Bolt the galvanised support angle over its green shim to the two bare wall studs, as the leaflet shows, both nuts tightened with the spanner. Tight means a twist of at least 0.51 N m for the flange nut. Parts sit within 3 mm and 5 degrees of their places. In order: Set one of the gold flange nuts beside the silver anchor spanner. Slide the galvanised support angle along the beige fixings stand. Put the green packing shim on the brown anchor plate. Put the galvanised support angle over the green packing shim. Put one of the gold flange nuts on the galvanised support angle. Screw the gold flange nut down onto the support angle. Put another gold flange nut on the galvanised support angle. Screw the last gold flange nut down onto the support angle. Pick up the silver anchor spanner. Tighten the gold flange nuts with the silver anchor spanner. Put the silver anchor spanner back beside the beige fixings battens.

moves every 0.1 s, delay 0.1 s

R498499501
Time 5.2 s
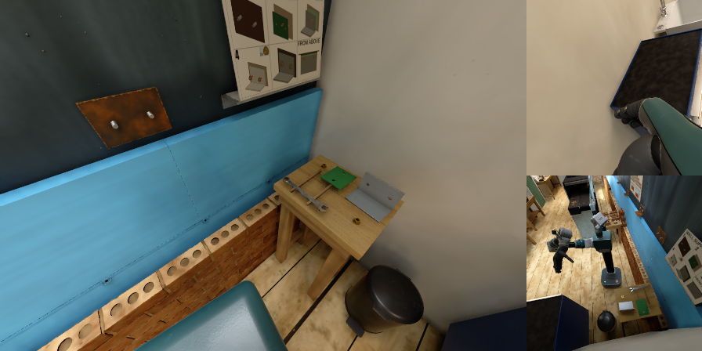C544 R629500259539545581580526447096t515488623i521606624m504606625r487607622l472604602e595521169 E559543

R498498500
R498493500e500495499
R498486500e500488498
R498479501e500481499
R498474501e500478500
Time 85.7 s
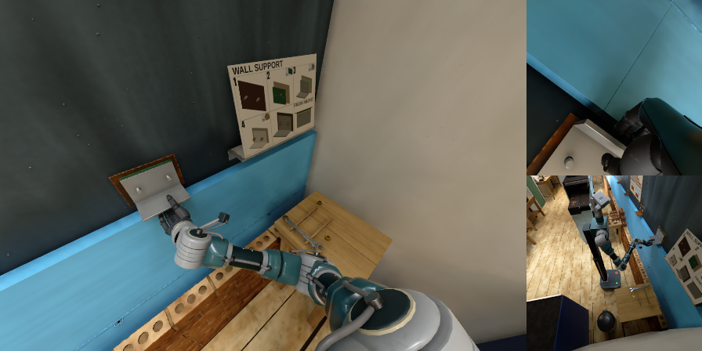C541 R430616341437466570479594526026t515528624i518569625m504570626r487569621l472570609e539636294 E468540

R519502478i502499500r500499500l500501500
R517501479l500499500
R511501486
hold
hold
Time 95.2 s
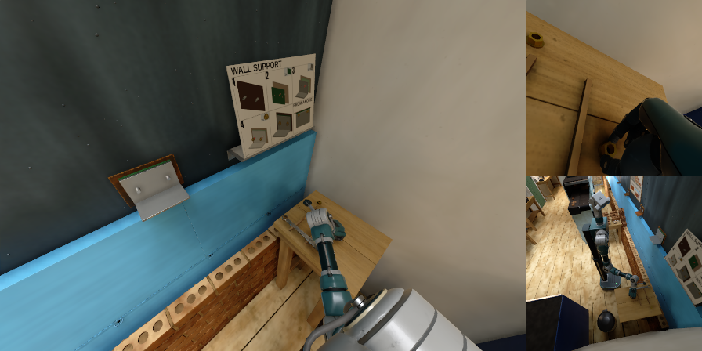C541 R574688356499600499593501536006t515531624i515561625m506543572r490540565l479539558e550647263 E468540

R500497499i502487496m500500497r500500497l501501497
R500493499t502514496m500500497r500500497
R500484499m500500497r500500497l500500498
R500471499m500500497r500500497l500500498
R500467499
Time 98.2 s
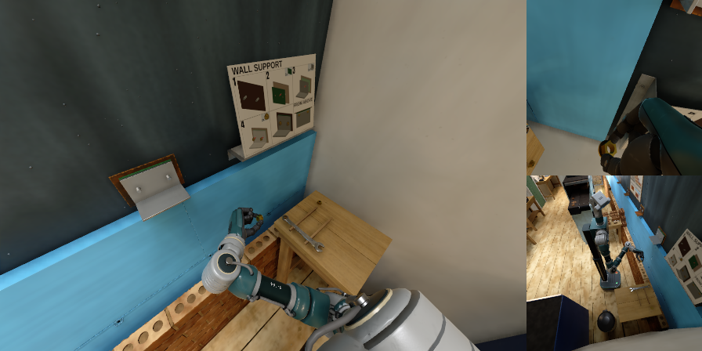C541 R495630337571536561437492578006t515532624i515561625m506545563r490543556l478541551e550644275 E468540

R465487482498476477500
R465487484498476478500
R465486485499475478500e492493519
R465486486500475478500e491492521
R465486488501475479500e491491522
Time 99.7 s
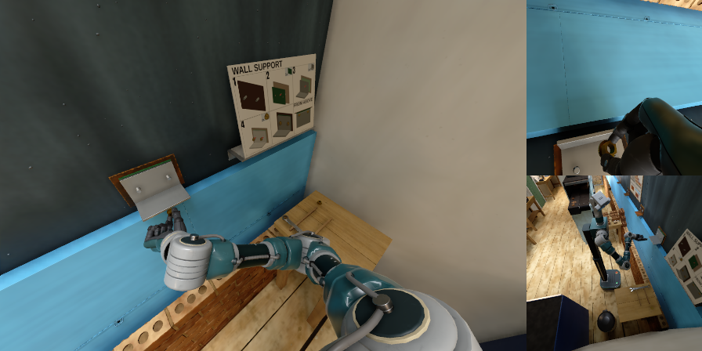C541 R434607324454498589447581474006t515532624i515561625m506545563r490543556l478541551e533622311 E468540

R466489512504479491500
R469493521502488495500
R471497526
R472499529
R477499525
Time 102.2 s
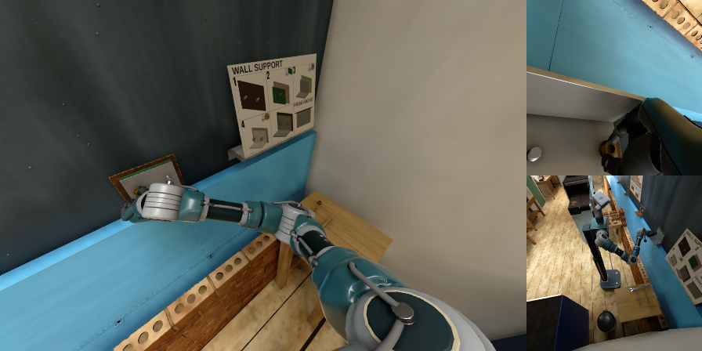C541 R410604340433500575463587467006t514532624i515561625m506545563r490543556l478541551e523610319 E468540

hold
hold
R499500500t503520493i503481493
R498499501497500503500t504522492i504479492
R497499501485500517500e510518489
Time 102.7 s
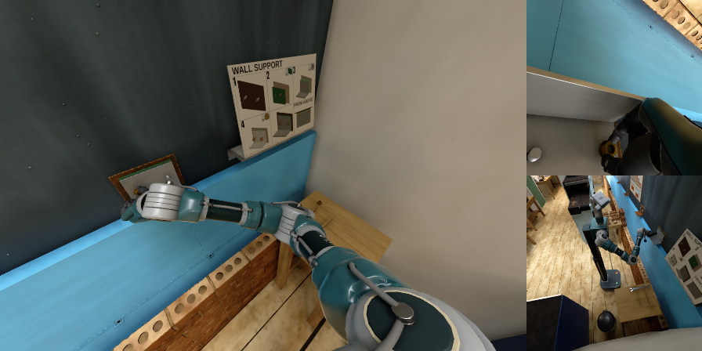C541 R410604340434501575462586465005t514532624i516561625m506545563r490543556l478541551e523610319 E468540

R498500499471500533500
R499500500463500542500
R499500500461500545500e519541464
R498500499461500545500t505523492
R498500499461500545500
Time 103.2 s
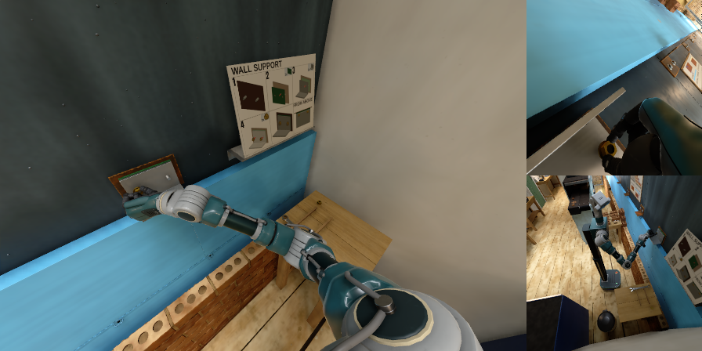C541 R409604340433501574426513434005t512532624i518559625m506545563r490543556l478541551e531628304 E468540

R498500499461500545500
R499500499461501545500t507523491i501481492
R499500500461501545500
R499500500463501542500e492503494
R500500500476500528500t508523492i503482493
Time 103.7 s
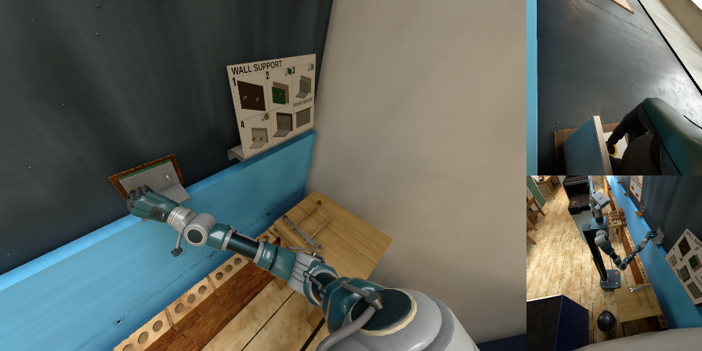C541 R409604341433501574453422459005t514532624i516560625m506545563r490543556l478541551e532635296 E468540

hold
hold
R499500499500501500500
hold
hold
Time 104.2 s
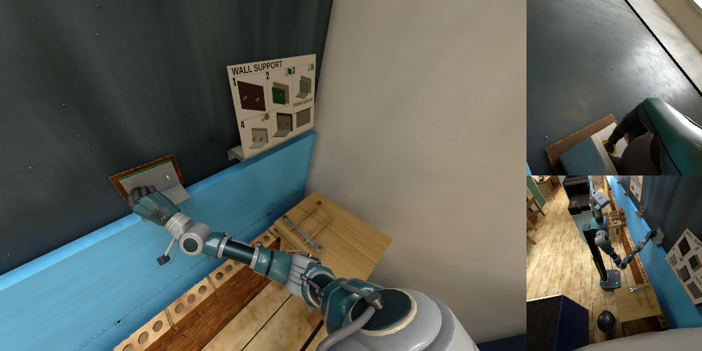C541 R409604341434500575461414466005t517532624i516560625m506545563r490543556l478541551e530635295 E468540

R498499498497500497500t502517494i503485494
R499498498496500492500t501506499i501495499
R499498497509499479500t500499500i500501500
R498499497525497467500t500499500i500501500
R499499497535496460500t500499500i500502500
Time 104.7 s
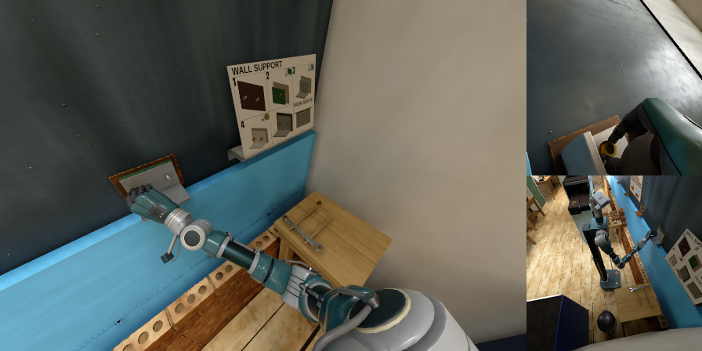C541 R409603340434508575446426460008t517530625i516562625m506545563r490543556l478541551e529639288 E468540

R500500498537496458500t500499499i500502500e500487524
R501499499537496457500t499497499i500504500m500500502r500499501l500499501
R501499500537496457500t496498499i499504500r500499502l500499504
R500500498537495457500m500499507r500498506l500499503e496462548
R499501498537495456500t498500500m500499504r500499504l501499506
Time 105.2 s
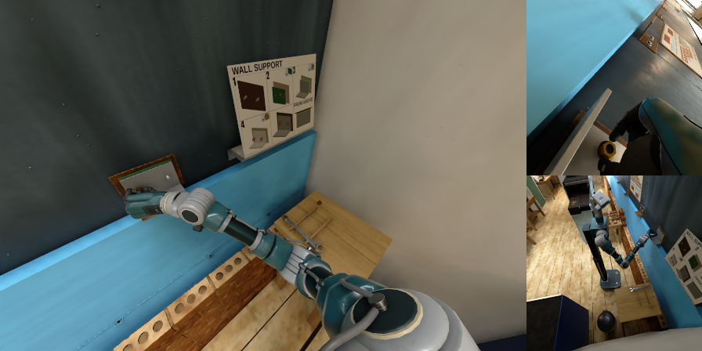C541 R409603340434507575426516434015t516526624i515566625m506545564r490542558l478540553e528632299 E468540

R499501498536496456500i500501500m500499507r500498504l501499504
R500500498536496457500m500500505r500498503l501499504e477455533
R501501498536496457500m500500505r500499503
R500501498537496457500
R500500499537496457500r500501502
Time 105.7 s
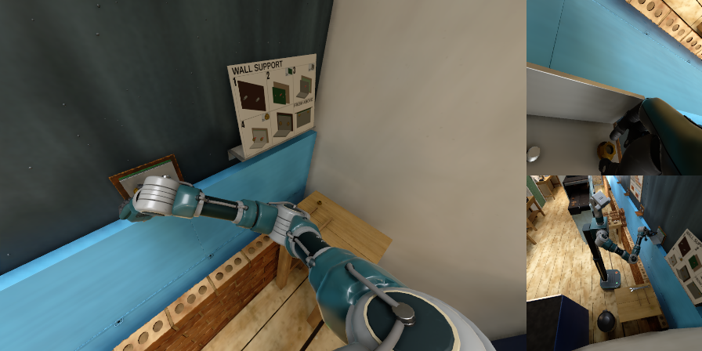C541 R410604340434507575475592469015t515526624i515568625m506543573r490539564l479539559e519610318 E468540

R500499499536496457500
R500499498536496457500
R500500498535497459500e468470499
R500500498524498472500r500500501
hold
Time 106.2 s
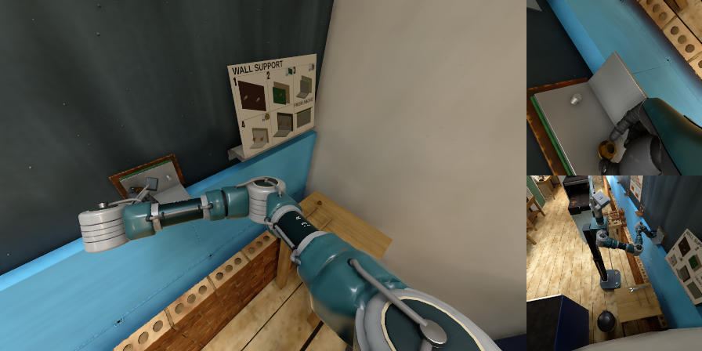C541 R410604340434508575547582533015t515526624i515568625m506543574r490540566l479539559e502589323 E468540

R500500498501500498500
hold
hold
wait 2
R499501498
hold
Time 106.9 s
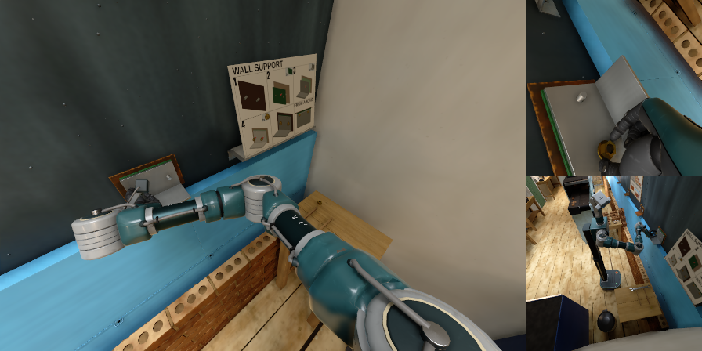C541 R410604340434508575549581534015t515526624i515568625m506543574r490540566l479539559e502588322 E468540

hold
hold
R500499498495503505500t500504500i500496500
R500499498491506510500
R499499498493505509500i500495500
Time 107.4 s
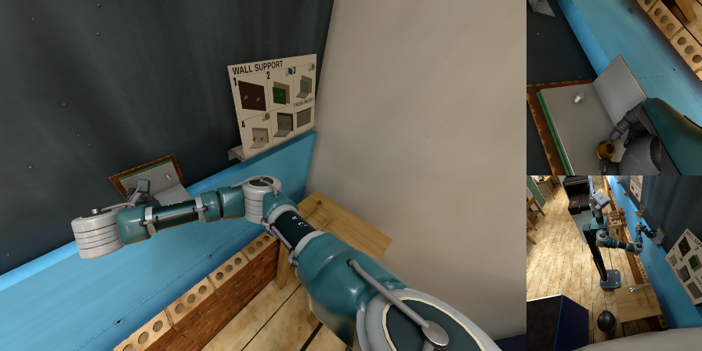C541 R410604340436509576546584529012t515528624i515566625m506543574r490540566l479539559e501589322 E468540

R499499499497502504500t500503500i500495500
R500499499t500498500i500495500
Ri501495500
Rt501504499i501495498r500500499
R499499498498500503500t501515496i502486495m500500498r500500497l500500498
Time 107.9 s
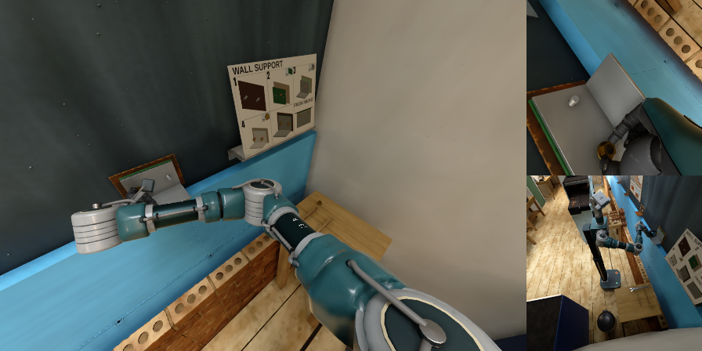C541 R410604340438509578542588523008t515529624i516561626m506543574r490540566l479539559e502590321 E468540

R499499498486501518500t503524492i504478490m500500497l501500497
R499500498473503534500t502524492i504477490m500500497r500500497
R500500498466504543500i504476489m500500497r500500497l501501497
R500499498464505544500t504523492m500500497r500500497
R500499498464504545500t508523492m500500497r500500497l500500498e533545485
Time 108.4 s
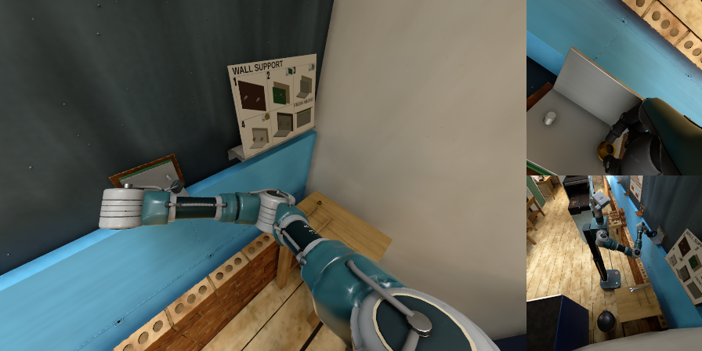C541 R410604340437509578497599486005t511532624i517559625m506543570r490540562l479540555e509599321 E468540

R499499497464504545500i505478491m500500497r500500497l500500498
R499499498465504545500
R500499498465505544500t505524491m500500497r500501498l500501498e524546465
R500499498465505544500
R499500498465505545500
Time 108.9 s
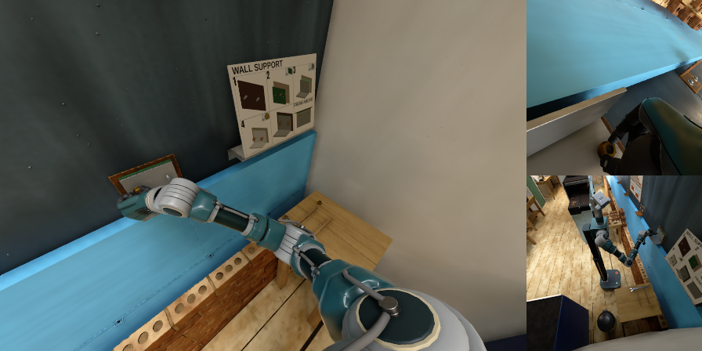C541 R409603340437510577432542440005t515531624i516559625m507544566r490540558l479540552e524622309 E468540

R500500499465505545500m500501498r500501499l500501499
R500500499465505545500
R500500499465505545500
R500501499465505545500r499501499
R499501499465505544500
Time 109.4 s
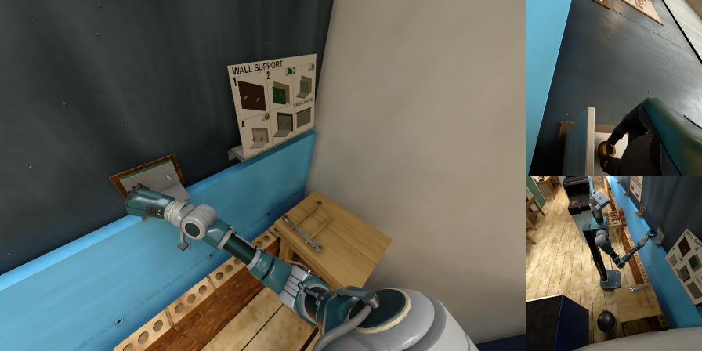C541 R409603340437509577432445451006t515531624i516559625m507545563r490541557l478541551e526639287 E468540

R499501499467506541500
R499502498479504527500i504479491r500502499
R499502498491502511500
R498502498
Rt507523491i493478489
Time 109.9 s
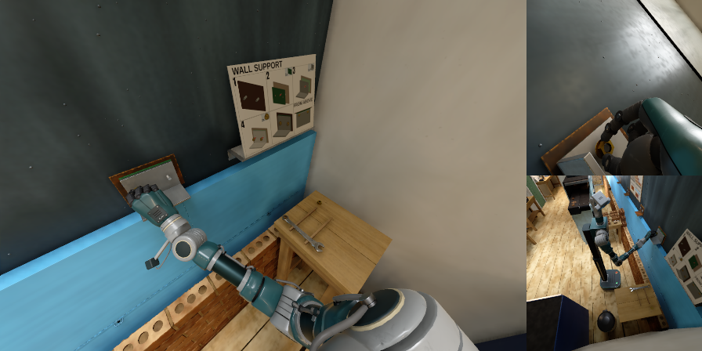C541 R410603341437508577467407483002t512534623i529557625m507545563r490543556l478541551e521643276 E468540

Rt508515494i490483492
Rt505505499i496493497
R499499499504500496500t501501500i509497500
R498500498515499482500t500501500i507499500
R498500497528497466500t500500499i504500500
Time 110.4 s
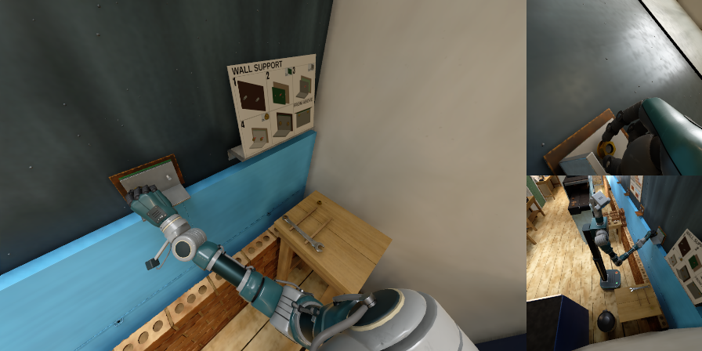C541 R409604341437508578458413476005t511532624i529558626m507545563r490543556l478541551e522643277 E468540

R499498498534496457500t500499499i502502499
R499498498536495455500t501496500i498507500m500499503r500498502l500499501e510485535
R499499497536495455500t502495501i493508501m500500506r500499503l501497503
R499500497535495455500t504496501i490507501m500500506r500498507l501498505
R500500499535495455500t504497501i491503500m500500506r500500505e501464552
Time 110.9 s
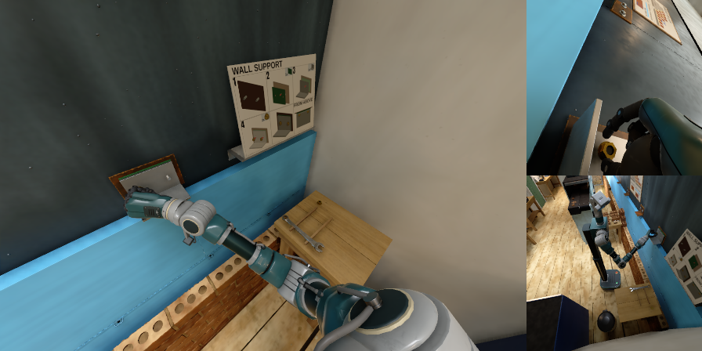C541 R409603340438507578422483439013t513527624i526565626m507544567r490542558l479539553e526638290 E468540

R500500499535495455500t502499501i493501500m500499505r500499502l500500502
R500501498535496455500t500501500r500500502l500500502
R500500498535496455500i497500500m500500502
R500500498534496455500r500500502e473453532
R500500499534496455500r500500502l500500502
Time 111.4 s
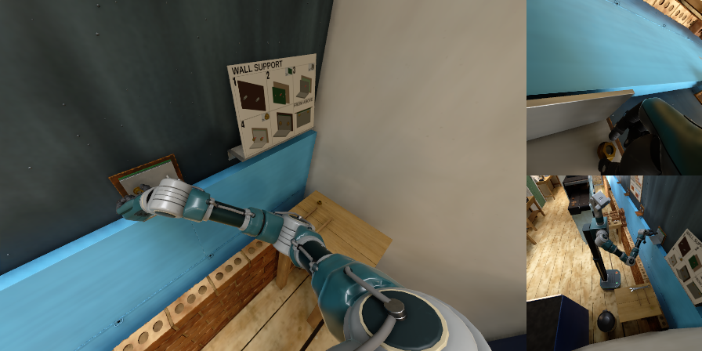C541 R409604340437507577452575454014t515526624i516567626m507543573r490541563l478539557e523617314 E468540

R499501498534496455500i499500500
R500499499535496455500
R500500498535496455500r500499501
R500500498533497458500
R500500498521498473500e480482498
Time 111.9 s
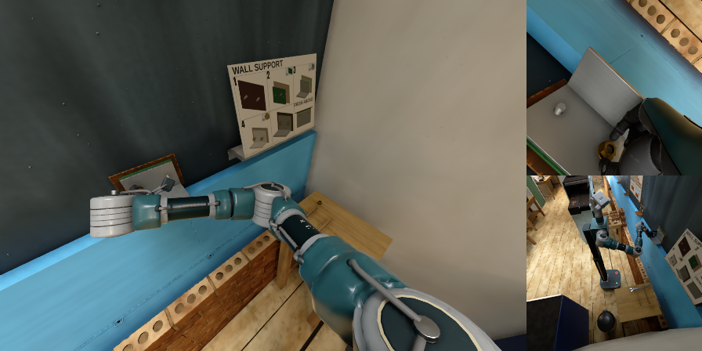C541 R410604340437508577526596512014t515526624i515567626m507544574r490541566l478539559e507594322 E468540

hold
hold
hold
R499500498500500500500
R499499498
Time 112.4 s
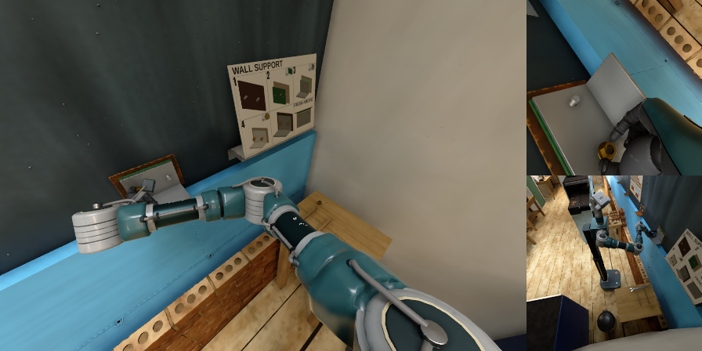C541 R410604340437508577541588524014t515526624i515567626m507544574r490540566l478539559e502590322 E468540

R499499498503500496500t499505500i500494500
R500499499507499491500
R500500498508499490500i501493500
Rt500499500i501493500
Rt501505499i501494498
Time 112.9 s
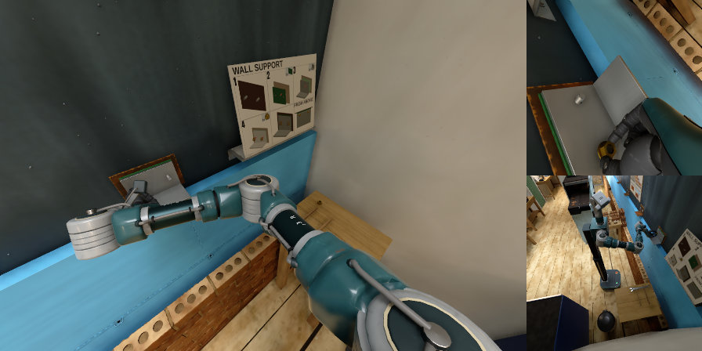C541 R410604340437508577550581531008t515530625i515562626m507544574r490540566l478539559e500587322 E468540

Rt502515496i502485495m500500498r500500498l501500498
R499499498492501510500t503524491i504478490m500500497r500500497
R499499498478503527500t503526490i504476489m500500497l501501497
R499499498467504540500i504474489m500500497r500500497
R500499499464504545500i502474488m500500497r500500497l501501498
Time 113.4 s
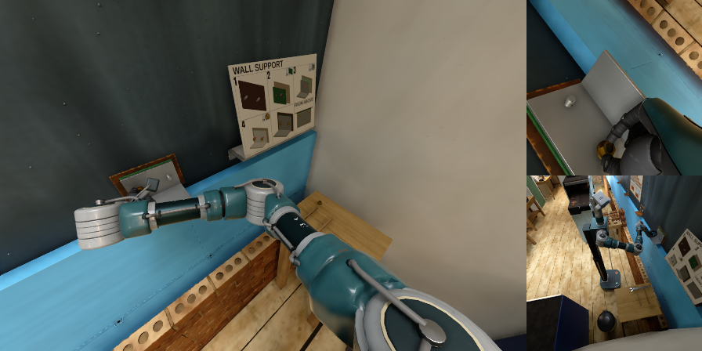C541 R410604340437509578522597506004t513533624i520560626m507544570r490540563l479540556e506594322 E468540

R500500499464505546500t506524491m500500497l500500498
R499500498464505546500t507524491m500500497r500500497l500500498e535546485
R499499498464504546500
R499499498464504546500i504475489m500500497r500501497l500501498
R500499498464504546500e525549465
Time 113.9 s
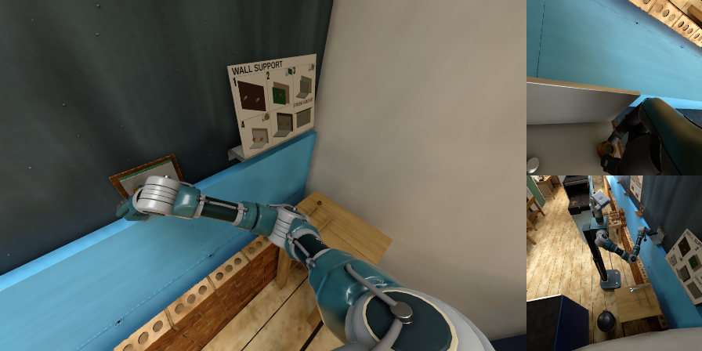C541 R409604340437509577447567449005t515532624i516559625m507544566r490540559l479540553e522616314 E468540

R500500498464505546500m500500497l500501498
R500500498464505546500t506525490m500501498r499501498
R500500498464505546500e504540449
R499501499464505546500
R499501499464506546500t507526490r500502499l500501499
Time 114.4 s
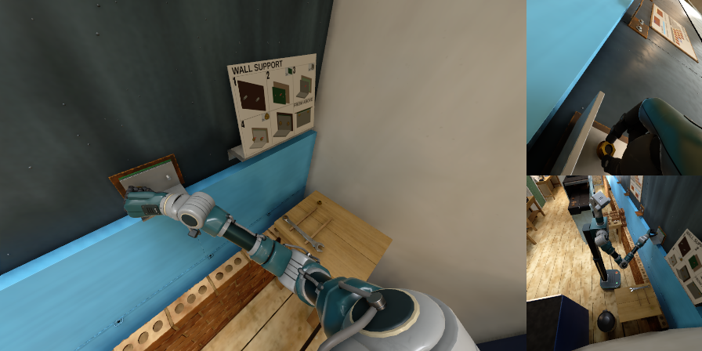C541 R409603340437509577423481439006t514532624i519559626m507545563r490542556l478541551e527634296 E468540

R499501499464506546500
R499502499464506546500
R499502499472505536500t508526490e487506479
R498502498485503519500
R498502498t508527489
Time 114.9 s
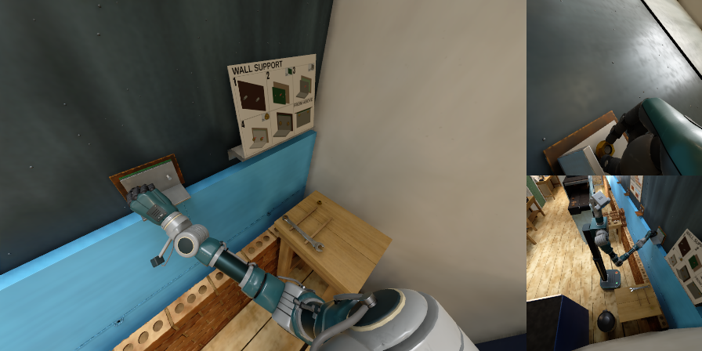C541 R410603341437508577463410479006t516531624i519559625m507545563r490543556l478542551e522643278 E468540

hold
hold
Rt503514496i500487495
R497502497503499495500t499500500i500499500
R496502497515498480500t499499500i500501500
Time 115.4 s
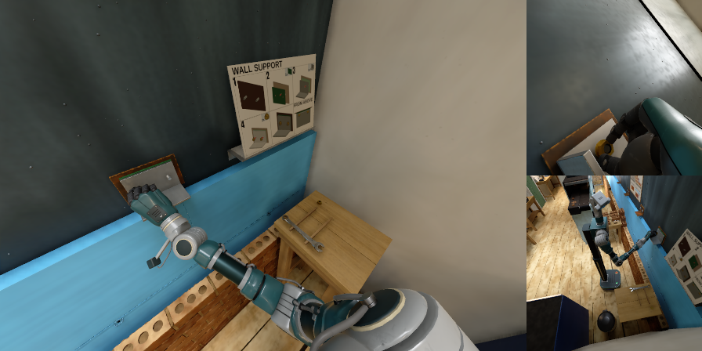C541 R410603341438508578463409480007t517531624i519560626m507545563r490543556l478542551e522643278 E468540

R496501497528496464500t499498500i500501500
R497501497536495455500t500498500i501501500
R498501497537495453500t500497500i501501500
R498501498537495453500t499495499i499505499m500499504r500498504l500498503
R499500498537495453500t499497500i497506499m500498507l500499503e502468551
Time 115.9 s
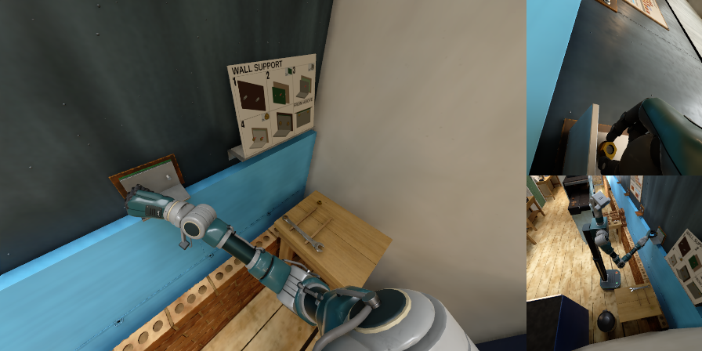C541 R409603340437508578423479440013t517526624i519564626m507545564r490543556l478542551e527636292 E468540

R500500498537495453500t499499500i497504500m500498507r500498507l501498506
R499500497537495454500t499501500i497501500m500500506r500500504l501499503
R500500499536496454500m499501504r500500504e483452544
R500500499536496453500m500500502r500500502l500500502
R500500498536496453500m500500502r500500502
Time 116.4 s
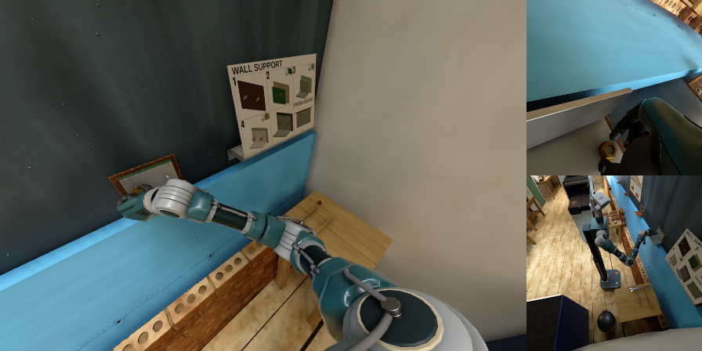C541 R409604340438507578445567450015t515525624i515568625m506543573r490541563l478540556e524620311 E468540

R500500498536496454500r500500502e467454521
R500500498535496454500l500500502
R500500498535496454500r500499501
R500499499536496454500r500499501
R500499499534496457500l501499501
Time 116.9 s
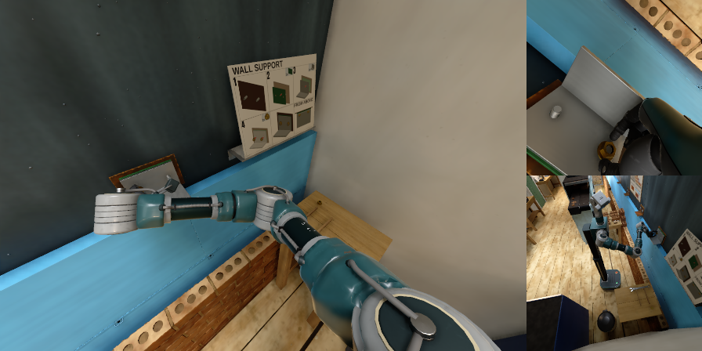C541 R410604340437508577521598508015t515526624i515568625m507543574r490541566l478540559e508597322 E468540

R500499498522498472500
hold
hold
R500501499499500500500
hold
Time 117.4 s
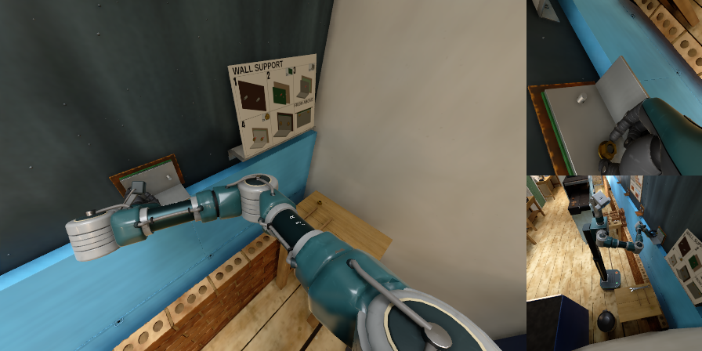C541 R410604341437508577550580532015t515526624i515568625m507543574r490540566l479539560e500587322 E468540

Rt500502500i500497500
R500500498498498502500t500504500i500495500
R500500498496496504500i500495500
Rt500504500i501495500
R500499499499499502500t500504500i501495500
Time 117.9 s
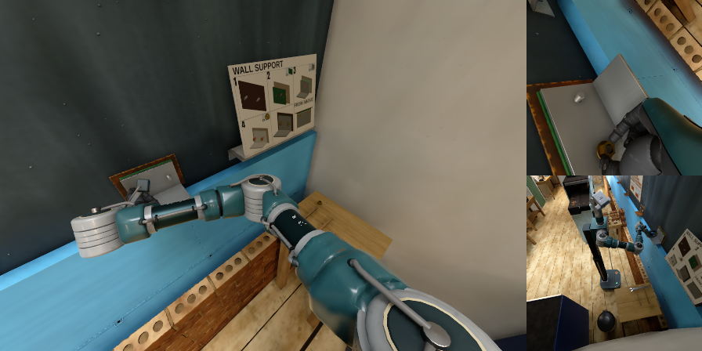C541 R410604341434509575546583531009t515529624i515562626m507543574r490540566l479539560e502588322 E468540

Rt500499500i501495500
Rt500503499i500496498
Rt501513496i502487495m500500498r500501498l500501498
R500499499497500503500t502523492i503479491m500500497r500500497l501500497
R500500498484501518500t502525491i504476490m500500497l501500497
R499500498471503533500m500500497r500500497l501500497e524530499
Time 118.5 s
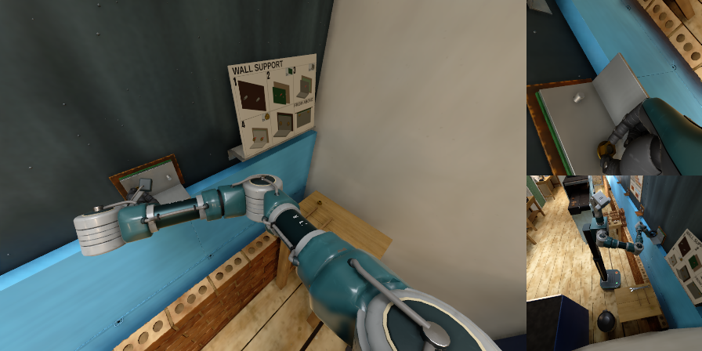C541 R410604341434509575544585529005t515531624i516560625m507543572r490540565l479539558e503588323 E468540

R500500498463505542500t503523492m500500497r500500497
R499499498462505544500t505524491m500500497r500500497l500500498
R499499498462504544500t508524491m500500497r500500497l500500498
R499499498462504544500
R500499498462504544500t509524491m500500497r500501497l500501498e529547474
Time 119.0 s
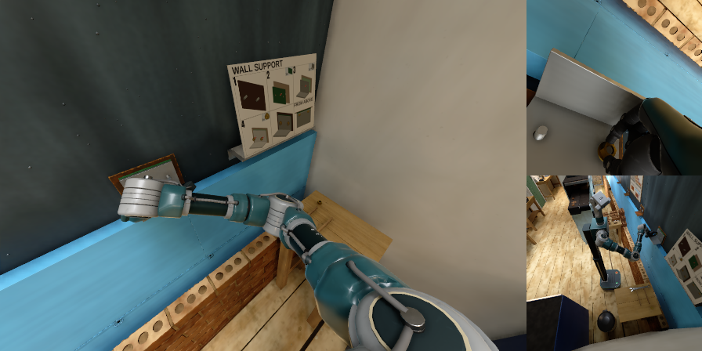C541 R409604340434509575479593470004t511532623i519558625m507543568r490540560l479539555e517605320 E468540

R500500498462505544500
R500500498462505544500t509523491m500500497l500501498
R500500498462505544500t510524491m500501498r499501499e513543456
R499500498462505544500
R499501498463505545500
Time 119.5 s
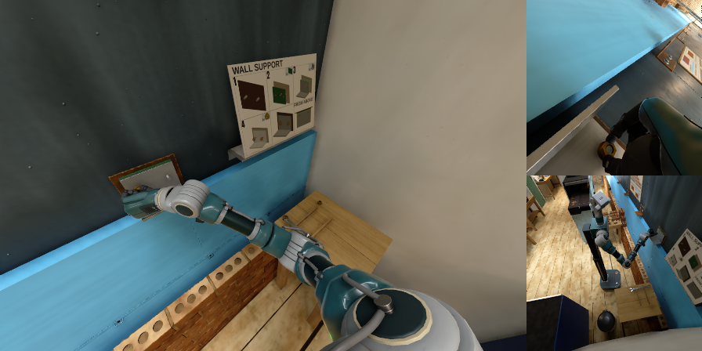C541 R409603340434510574426507433005t513532624i519559625m507544564r490541557l479541552e528632298 E468540

R499501498463505545500t509524491m500501499r500501499l500501499
R499501498462505544500
R499502499461505544500
R499502498464505541500e494504492
R499503498477504526500
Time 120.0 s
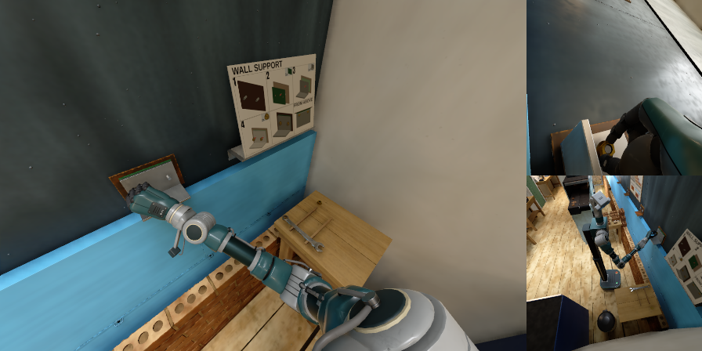C541 R409603341433509574448424462006t517531624i519559625m507545563r490542556l478542551e528639288 E468540

R498503498491502510500
hold
hold
R497502497t503519493i501482492r500501500
R497502497503500496500t501506498i500494498
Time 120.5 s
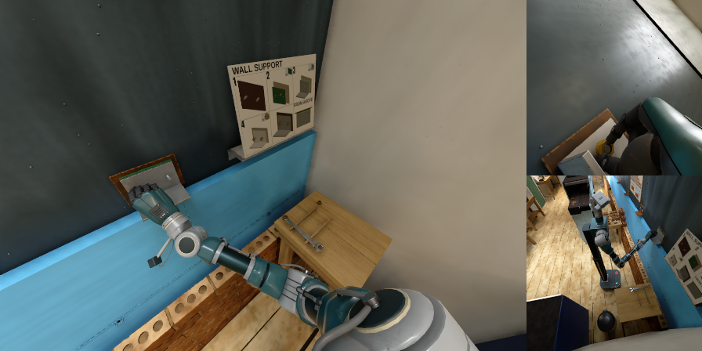C541 R410603342434508575468407481006t519531624i519559625m507545562r490542556l478542551e526640286 E468540

R497502497515498482500t500499500i500501500r500499500
R496502496529496466500i500501500r500499500
R497501496537495457500t499498500i500501500
R497501496539495455500t499497500i500500499
R498501497538495455500t499495500i500503499m500499502r500500501l500499501e503479535
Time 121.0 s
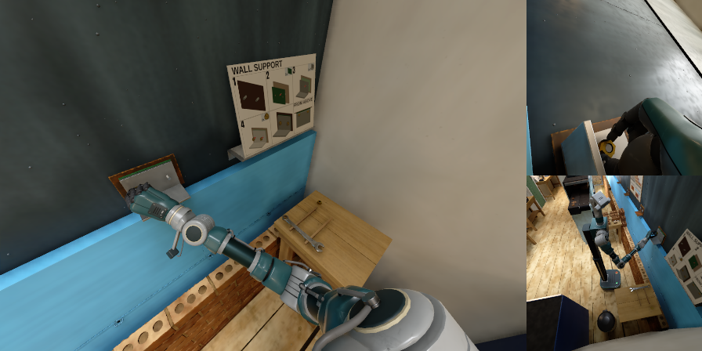C541 R409603341434508575439436453010t519529624i519563626m507545562r490542556l478542551e527639287 E468540

R499500498538495456500t498496500i498504500m500499505r500498503
R500500500538496457500t497498500m500499506r500499506l500499504
R500500498537495457500t497500500i497502500m500500506e493459546
R499500497537495456500t498501500m500500506r500500503l501499506
R499500497537496456500m500500505r500500502
